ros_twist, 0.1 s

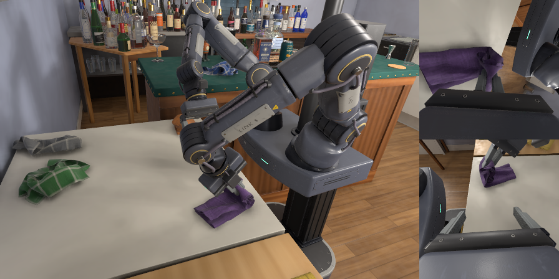R 372 5 888, -2 67 -74, 100 4 0, 110. L 368 201 836, -59 -13 -80, -78 -17 60, 11. Base. Camera 685 681 1301, -37 -79 -49, -91 40 4

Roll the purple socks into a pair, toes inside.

right_twist: {linear: {x: 0.000, y: 0.000, z: 0.000}, angular: {x: 0.00, y: 0.00, z: 0.00}}
right_gripper: {position: 0.110}
left_twist: {linear: {x: 0.042, y: 0.012, z: -0.040}, angular: {x: -0.11, y: 0.40, z: 0.04}}
left_gripper: {position: 0.007}
cmd_vel: {linear: {x: 0.000, y: 0.000}, angular: {z: 0.00}}
